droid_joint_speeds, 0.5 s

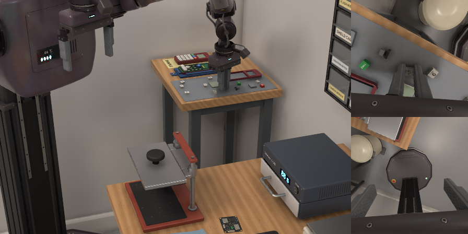R joints 162 22 -111 121 -57 60 -164, 306 -29 357, 0 0 -100, 0 -100 0, 110. L joints 109 37 112 99 54 10 -51, 170 628 18, 0 0 -100, -10 -100 0, 13. Torso joints 695. Base. Camera 1346 -782 880, -62 62 -47, 71 70 -1

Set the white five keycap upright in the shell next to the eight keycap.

[0.00, 0.00, 0.00, 0.00, 0.00, 0.00, 0.01, 0.00, 0.10, 0.07, -0.16, 0.04, 0.05, 0.05, 0.16, 0.92, 0.000, 0.000, 0.000, 0.000]
